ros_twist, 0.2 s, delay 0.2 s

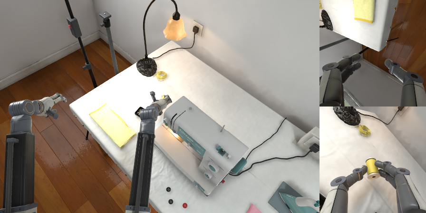R 926 -273 70, 78 -29 -55, 4 -86 52, 18, tips 0 -20 145, 12 12 146, -12 18 146. L 804 250 160, 61 -12 -78, -59 59 -55, 55, tips 0 37 145, 12 -36 146, -12 -35 146. Camera 197 -245 1072, 56 0 -83, 3 -100 2

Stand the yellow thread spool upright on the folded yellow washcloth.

right_twist: {linear: {x: -0.043, y: 0.091, z: 0.005}, angular: {x: -0.46, y: 0.30, z: 0.47}}
right_gripper: {position: 0.003}
right_thumb: {thumb_x: 0.000, thumb_y: 0.000, thumb_z: 0.000}
right_index: {index_x: 0.000, index_y: 0.000, index_z: 0.000}
right_middle: {middle_x: 0.000, middle_y: 0.000, middle_z: 0.000}
left_twist: {linear: {x: 0.000, y: 0.000, z: 0.000}, angular: {x: 0.00, y: 0.00, z: 0.00}}
left_gripper: {position: 0.056}
left_thumb: {thumb_x: 0.000, thumb_y: 0.000, thumb_z: 0.000}
left_index: {index_x: 0.000, index_y: 0.000, index_z: 0.000}
left_middle: {middle_x: 0.000, middle_y: 0.000, middle_z: 0.000}
